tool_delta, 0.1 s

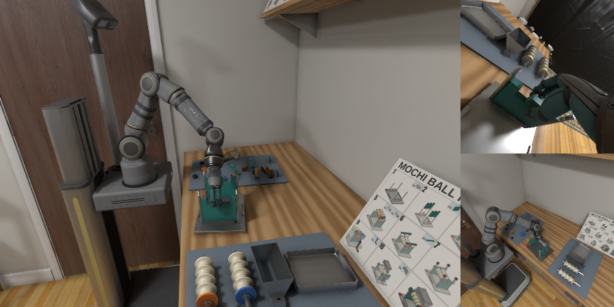R -64 472 772, 1 100 -5, -10 -5 -99, 21, tips 13 22 105, 22 55 105, 5 56 105. Base. Camera 1391, -2 37 93, 100 5 0

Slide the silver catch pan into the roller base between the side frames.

R500500500500500500499t500500500i499502500m501500500 B500500500
